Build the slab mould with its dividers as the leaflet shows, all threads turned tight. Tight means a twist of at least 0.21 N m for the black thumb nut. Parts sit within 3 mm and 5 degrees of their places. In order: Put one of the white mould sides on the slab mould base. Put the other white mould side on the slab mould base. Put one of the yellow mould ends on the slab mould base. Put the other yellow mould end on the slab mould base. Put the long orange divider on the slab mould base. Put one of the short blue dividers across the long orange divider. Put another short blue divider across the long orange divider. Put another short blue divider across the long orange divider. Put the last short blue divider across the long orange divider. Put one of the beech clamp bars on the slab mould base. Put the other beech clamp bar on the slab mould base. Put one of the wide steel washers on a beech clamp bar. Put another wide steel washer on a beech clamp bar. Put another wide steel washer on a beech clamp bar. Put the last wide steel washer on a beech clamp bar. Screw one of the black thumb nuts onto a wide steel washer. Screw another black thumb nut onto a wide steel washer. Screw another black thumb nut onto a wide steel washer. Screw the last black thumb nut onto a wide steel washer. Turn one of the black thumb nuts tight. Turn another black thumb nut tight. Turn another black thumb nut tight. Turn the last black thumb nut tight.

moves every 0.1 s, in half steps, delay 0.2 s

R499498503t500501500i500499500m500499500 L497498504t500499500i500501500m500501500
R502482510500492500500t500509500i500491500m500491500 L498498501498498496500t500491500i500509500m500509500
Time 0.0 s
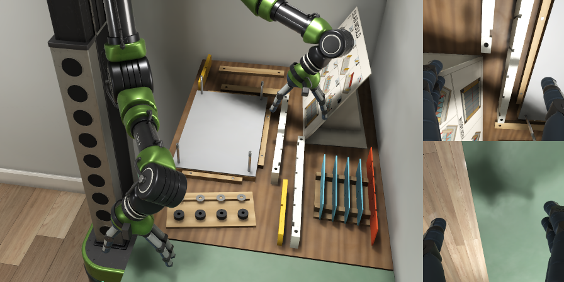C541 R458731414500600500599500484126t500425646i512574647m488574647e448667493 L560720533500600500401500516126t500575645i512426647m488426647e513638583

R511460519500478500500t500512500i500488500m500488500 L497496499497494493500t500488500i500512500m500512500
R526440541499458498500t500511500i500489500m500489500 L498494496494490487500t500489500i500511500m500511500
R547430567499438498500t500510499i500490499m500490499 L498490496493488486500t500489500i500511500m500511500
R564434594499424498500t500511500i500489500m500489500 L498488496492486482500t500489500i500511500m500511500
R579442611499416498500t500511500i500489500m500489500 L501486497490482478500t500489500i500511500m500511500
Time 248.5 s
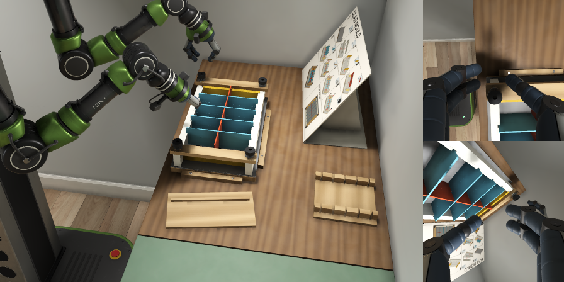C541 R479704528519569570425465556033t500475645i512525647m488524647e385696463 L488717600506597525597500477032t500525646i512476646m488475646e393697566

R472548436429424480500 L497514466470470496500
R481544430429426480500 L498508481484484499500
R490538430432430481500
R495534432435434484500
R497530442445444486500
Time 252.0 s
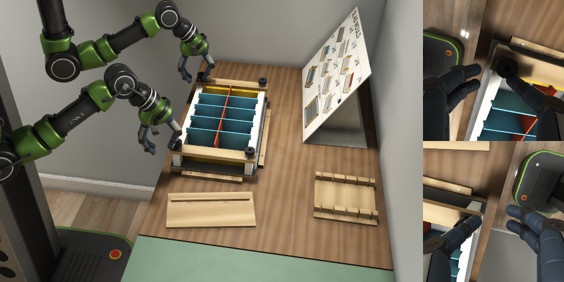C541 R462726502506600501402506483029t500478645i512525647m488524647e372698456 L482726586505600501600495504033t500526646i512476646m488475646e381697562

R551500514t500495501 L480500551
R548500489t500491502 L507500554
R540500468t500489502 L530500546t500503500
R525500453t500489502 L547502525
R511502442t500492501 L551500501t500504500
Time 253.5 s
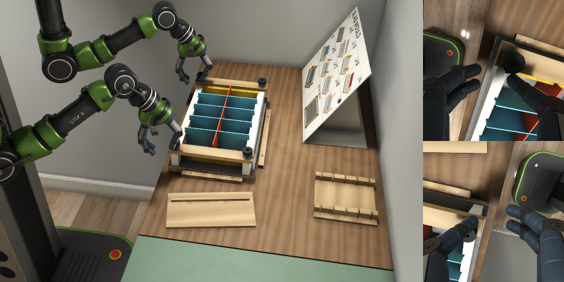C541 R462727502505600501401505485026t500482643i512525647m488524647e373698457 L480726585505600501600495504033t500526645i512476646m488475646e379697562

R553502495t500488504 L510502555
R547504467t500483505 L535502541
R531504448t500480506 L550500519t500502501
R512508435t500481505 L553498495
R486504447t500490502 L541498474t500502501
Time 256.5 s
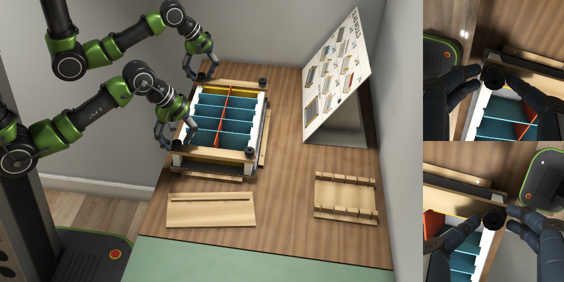C541 R473727505505600501402505482033t500474645i512525647m488524647e380697461 L487727591505600500600495504033t500526645i512476646m488475646e388698565

R465500463
R455500466 L494498496
R448500482 L488498484
R444500502t500506499 L478496471
R452500529t500507499 L464496466
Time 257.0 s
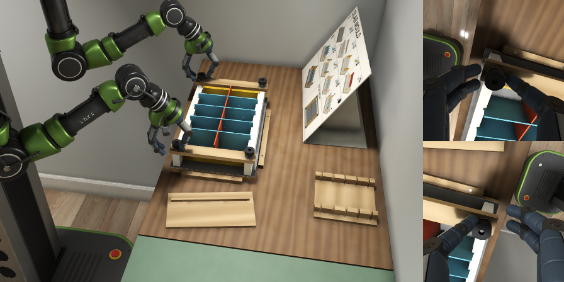C541 R468727499505600501402505482038t500469646i512525647m488524647e375697458 L487727591505600500600495504033t500526645i512476646m488475646e388698564

R467500548t500506499 L455498475
R495498560t500505499 L448500493
R519500555 L449502515
R541500536t500497501 L462502537
R551500514t500493502 L482502550
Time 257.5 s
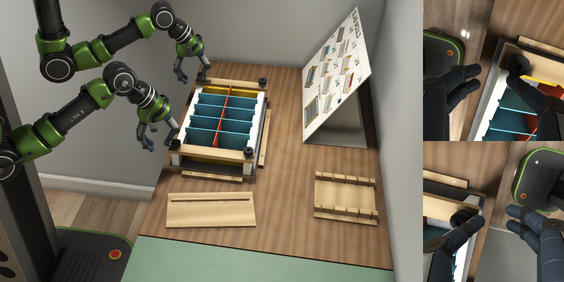C541 R462727506505600501402505482026t500482644i512525647m488524647e373698457 L478726587505600500600495504033t500526645i512476646m488475646e379697562

R550500488t500490503 L507500554
R542502467t500487503 L532500545
R526502452t500487503 L547500525t500503501
R509502443t500489502 L551500501
R485502448 L540496477500500500500
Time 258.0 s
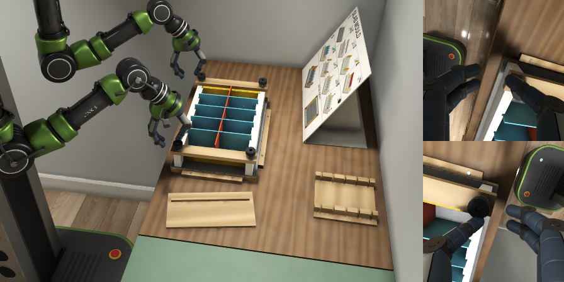C541 R469727507505600502402505481032t500475645i512525647m488524647e378697460 L478727596505600500600495504032t500525645i512476646m488475646e381697562

R464500460t500501500 L525496464
R450498482t500504499 L508496455
R444498504t500507499 L493498452
R452498529t500512498 L474498459t500497499
R467498548t500514498 L460498470
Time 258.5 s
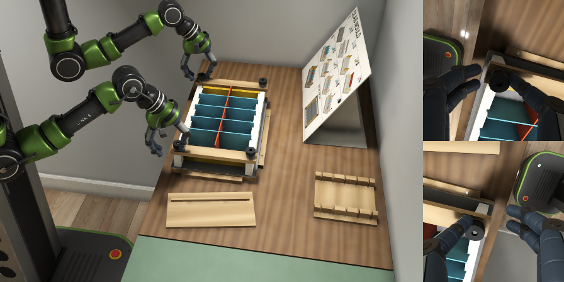C541 R467727498505600501402505482045t500463647i512525647m488524647e374698457 L485727591505600500600495504036t500528646i512476646m488475646e387698564

R492498559t500513498 L450498492
R512498569t500514497 L448500516
R536498558 L460502543
R552498531t500497501 L480504558
R553502511t500493502 L511502552t500501500
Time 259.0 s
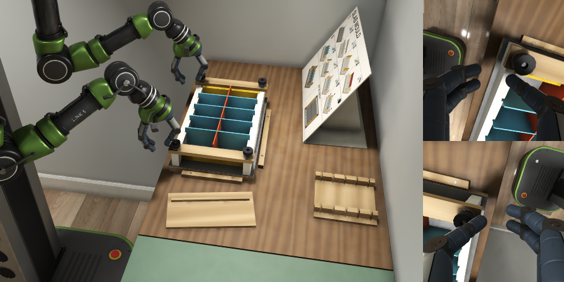C541 R463727507505600501402505483023t500485642i512525647m488524647e375697458 L476726588505600500600495504032t500525645i512476646m488475646e378697561

R547502498501498502500t500490503 L532500540
R538502482499500512500t500488504 L546498518t500502501
R530500471496500524500t500488503 L550498499t500503501
R519498474495500522500t500495501 L543498478t500505501
Rt500499500 L530500464t500506501
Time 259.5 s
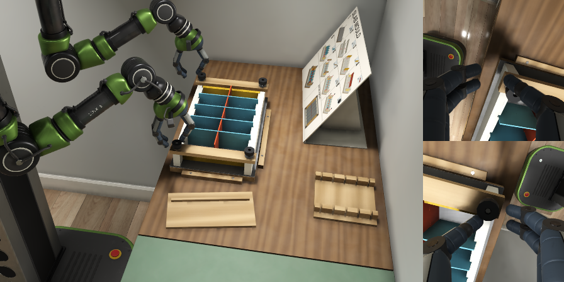C541 R472727508502600501402502482031t500476645i512525647m488524647e381697462 L480727596505600500600495505029t500522644i512476646m488475646e383698563

R501498493t500502500 L511500448t500505501
R497498495501500502500 L494498445t500502501
L475496452
R497498497 L460498466t500497500
L449498490t500496499
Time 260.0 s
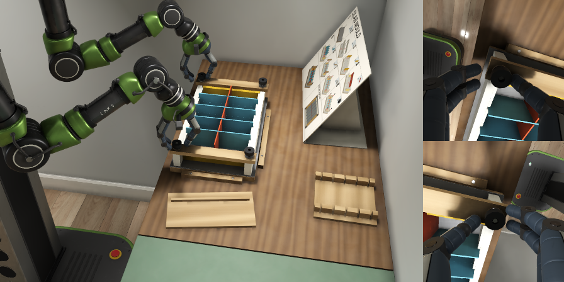C541 R473727505493600499402493482033t500474646i512525647m488524647e387696464 L485727589505600500600495504038t500531646i512476646m488475646e386698564

L448500511t500495499
L459500535t500494499
L476500553t500494499
L505500557
L529500548
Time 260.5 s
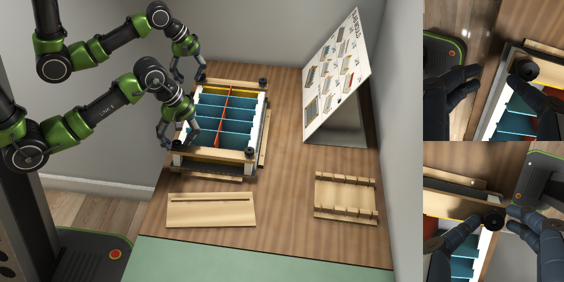C541 R473727504493600499402493482033t500475646i512525647m488524647e387696464 L476727590505600500600495504031t500523645i512476646m488475646e378697561

L546500527
L550500503t500504501
L544500480t500506501
L531498462t500507501
L513498448t500507501
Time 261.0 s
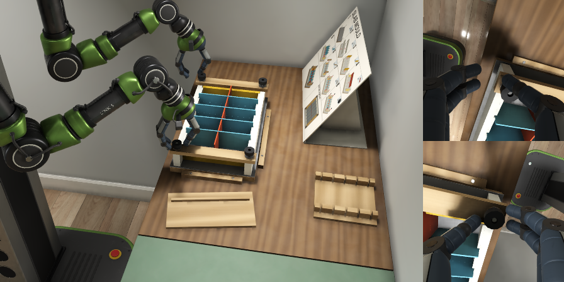C541 R473727505493600499402493482033t500475646i512525647m488524647e387696464 L482727596505600500600495505028t500520644i512476646m488475646e385698563

L496498444t500504501
L476498454
L461498468t500498500
L449498490t500496499
L448498511t500495499
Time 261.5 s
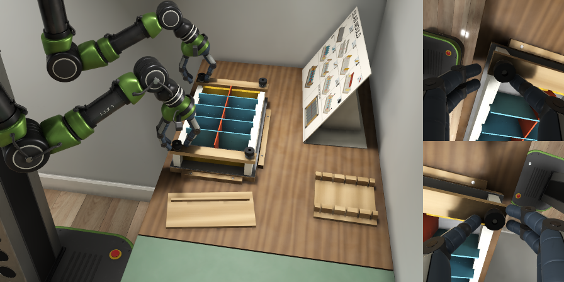C541 R473727505493600499402493482033t500475646i512525647m488524647e387696464 L484727587505600500600495504038t500530646i512476646m488475646e385698563

L457500535t500493499
L474500554t500493499
L504500560t500496499
L530500550
L546500527t500501500
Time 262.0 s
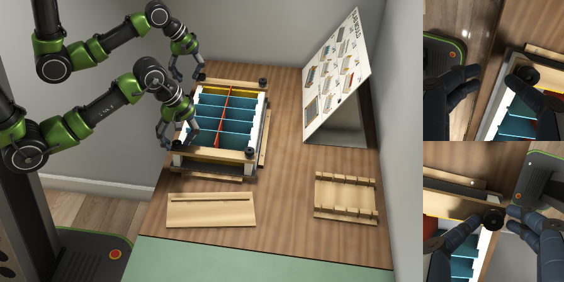C541 R473727505493600499402493482033t500475646i512525647m488524647e387696464 L476727592505600500600495504030t500522645i512476646m488475646e379697561

L550500503t500503501
L548498480t500505502
L541498465t500506502
L528498465t500506501
Lt500503500
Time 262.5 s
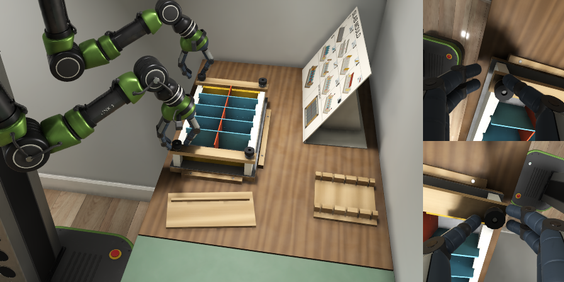C541 R473727505493600499402493482033t500475646i512525647m488524647e387696464 L485727595505600500600495505032t500525646i512476646m488475646e387698564

Lt500501500
Lt500499500
hold
hold
hold
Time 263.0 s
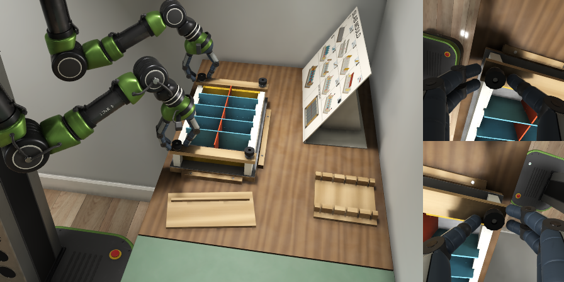C541 R473727505493600499402493482033t500475646i512525647m488524647e387696464 L487727591505600500600495504034t500526646i512476646m488475646e388698565

L488498484
L478498471
L463498464
L453498471
L447498489t500497499
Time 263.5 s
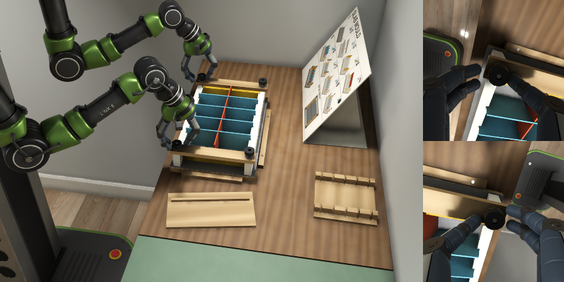C541 R473727505493600499402493482033t500475646i512525647m488524647e387696464 L485727589505600500600495504035t500528646i512476646m488475646e387698564

L446498512
L457498535t500494498
L476498553t500494499
L505498557
L529500548
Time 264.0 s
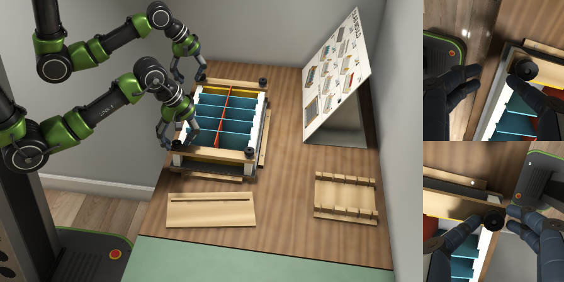C541 R473727504493600499402493482033t500475646i512525647m488524647e387696464 L476727588505600500600495503032t500524645i512476646m488475646e378697561

L543500526t500502500
L548500504t500505501
L542500481t500507501
L531498462t500509502
L516498449t500510503
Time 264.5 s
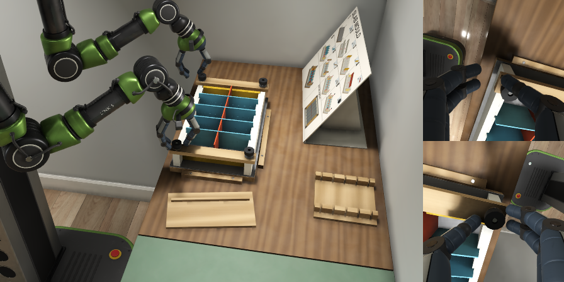C541 R473727505493600499402493482033t500475646i512525647m488524647e387696464 L483727596505600500600495505026t500518643i512476646m488475646e386698564

L507498439t500513503
L512498440t500513503
L516498458499504503500t500507501
L519498498500502513500t500500501
L515500528498500523500t500496499
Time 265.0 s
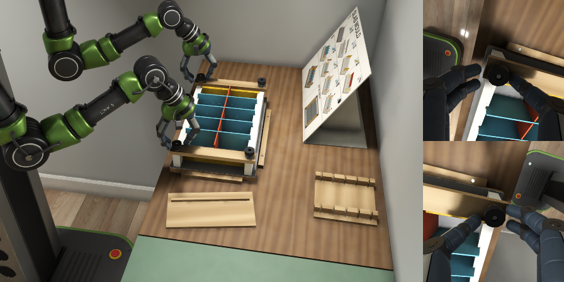C541 R473727505493600499402493482033t500475646i512525647m488524647e386696464 L486727588505600500600495505038t500530646i512476646m488475646e386698564

L510500535498500523500t500494499
hold
hold
hold
hold
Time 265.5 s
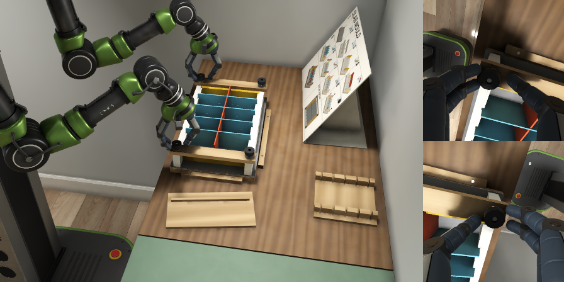C541 R473727505493600499402493482033t500475646i512525647m488524647e387696464 L488727592493600499600507504034t500526646i512475646m488475646e395697567

hold
hold
L488500499500500487500
L480498494502500475500
L471496480502500475500
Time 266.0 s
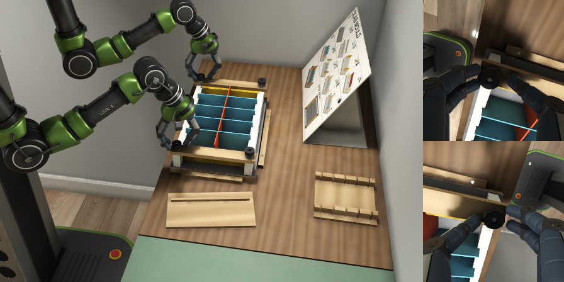C541 R473727505493600499402493482033t500475646i512525647m488524647e387696464 L488727591494600499600506504033t500526646i512475646m488475646e395697567

L468496469
L462496465
L456498472
L449500490
L446500512t500495499
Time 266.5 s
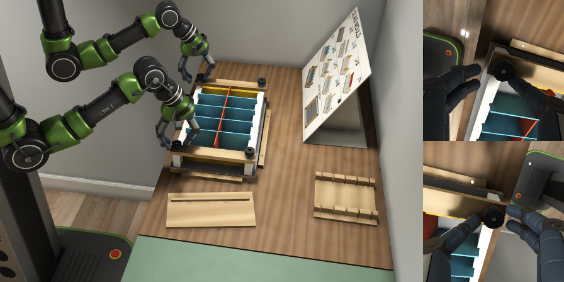C541 R473727505493600499402493482033t500475646i512525647m488524647e387696464 L482727587505600500600495504037t500529646i512475646m488475646e382697563

L457500535
L472500553t500490498
L497500559t500487497
L516500563t500483497
Rm500497499 L523500569t500481496
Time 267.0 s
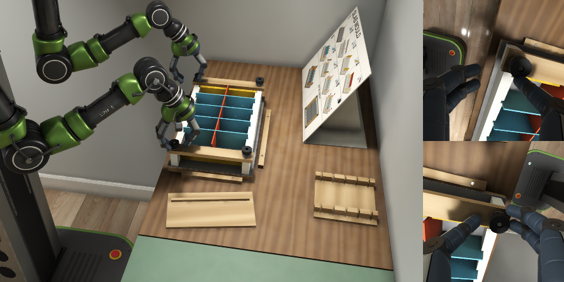C541 R473727504493600500402493482034t500475646i512525647m488527647e386696464 L477727588506600498600494502044t500536647i512475646m488475646e378697561

Rm500497499 L526500570t500482496
Rm500496499 L534500559t500485496
L490506502496500500500t500483496i500499500m500499500 B500500500
Rm500493499 L480504467
Rm500494499 Lt500500501
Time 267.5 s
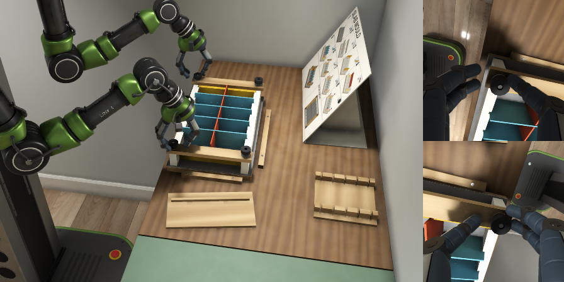C541 R473727505493600499402493482035t500475646i512525647m488529647e387696464 L482727597505600499600495502030t500522644i512475646m488475646e385698563

R498498490i500496499m500495499 Lt500497499i500499500
L491500480499502503500t500495499
Ri500495499
Ri500496499 L492498497t500492498
Ri500496499 L492490497
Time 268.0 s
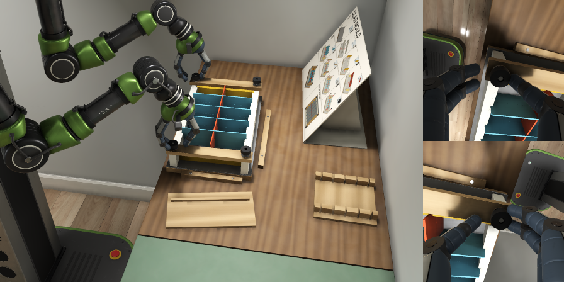C541 R473727505493600500402493482034t500475646i512526647m488525647e386696464 L480727591506600496600494499037t500529646i512474646m488474646e382697562

L493482494
Ri500496499 L495472494t500491497
L505468491501500506500t500490497
Ri500495499 L531474486505494520500
L551484481508492527500t500499500
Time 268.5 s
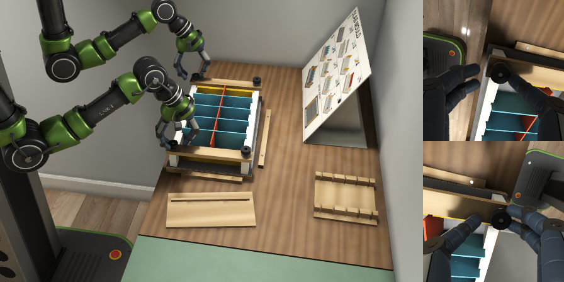C541 R473727505493600499402493483033t500475646i512525647m488525647e386696463 L480725590505600496600495499035t500526645i512474646m488474646e383698562

Ri500497499 L547492482507492523500t500505502
Lt500506502
Ri500499499 Lt500505501
Rm500495498
hold
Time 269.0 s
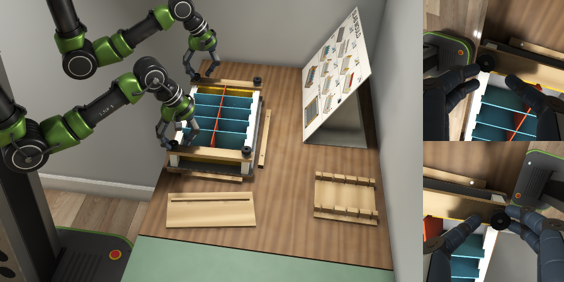C541 R473727504493600499402493482032t500475646i512524646m488525647e386696463 L487722588492600499600508503034t500525645i512474646m488474646e396697566

Ri500499500 L497500499
L494506505502500495500
Rm500497499 L485516511501498488500
Ri500500501 L477522517502498481500
Rm500497500 L474524519502498477500
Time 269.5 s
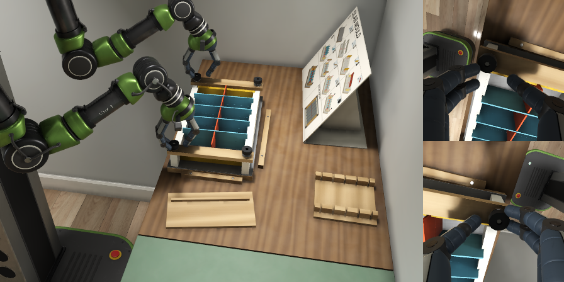C541 R473727504493600499402493482031t500475646i512523646m488524646e386696463 L486723588493600499600507503035t500527645i512474646m488474646e396697566

Ri500501501 L477518513502498481500
Ri500501500 L483512506
Rm500498500 L483504488
Rm500499500 L478500473
L467498467
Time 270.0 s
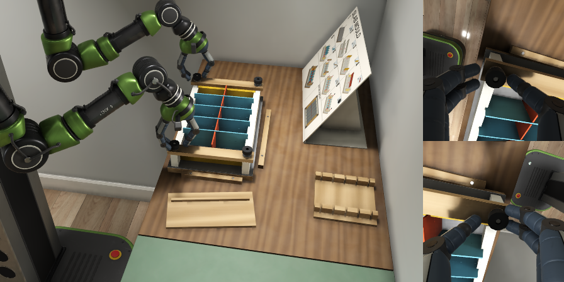C541 R473727504493600499402493482031t500475646i512524647m488523646e386696463 L483727591505600500600495504035t500527645i512474646m488474646e385698563

L456498468t500499500
Rm500499500 L447498485
L443500507t500496500
L453500531t500493499
Rm500499499 L472500548t500494499
